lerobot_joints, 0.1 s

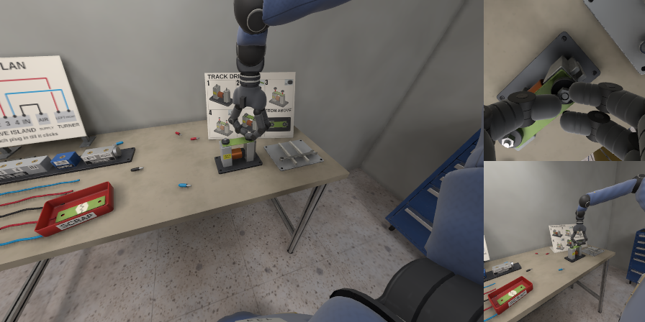R joints 143 34 -126 121 -66 35 -56, 629 -172 121, 0 0 -100, -68 -73 0, 2, tips 0 -14 159, 15 13 161, -15 7 158. Torso joints 457. Base. Head -14 40. Camera 137 -25 433, 74 -18 -64, -24 -97 0
{"j1.pos": 143.2, "j2.pos": 33.7, "j3.pos": -126.2, "j4.pos": 120.8, "j5.pos": -65.7, "j6.pos": 34.6, "j7.pos": -56.4, "grip.pos": 1, "thumb_x.pos": 0.0, "thumb_y.pos": -14.4, "thumb_z.pos": 159.2, "index_x.pos": 15.2, "index_y.pos": 13.5, "index_z.pos": 160.9, "middle_x.pos": -15.2, "middle_y.pos": 6.8, "middle_z.pos": 157.7, "t1.pos": 457.3, "forward.pos": 0.0, "left.pos": 0.0, "turn_left.pos": 0.0, "pan.pos": -14.1, "tilt.pos": 39.9}

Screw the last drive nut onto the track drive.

{"j1.pos": 141.8, "j2.pos": 34.0, "j3.pos": -124.6, "j4.pos": 120.5, "j5.pos": -67.2, "j6.pos": 34.1, "j7.pos": -32.1, "grip.pos": 0, "thumb_x.pos": 0.0, "thumb_y.pos": -8.4, "thumb_z.pos": 155.2, "index_x.pos": 15.2, "index_y.pos": 6.9, "index_z.pos": 157.7, "middle_x.pos": -15.2, "middle_y.pos": 7.2, "middle_z.pos": 157.9, "t1.pos": 458.2, "forward.pos": 0.0, "left.pos": 0.0, "turn_left.pos": 0.0, "pan.pos": -14.1, "tilt.pos": 39.9}
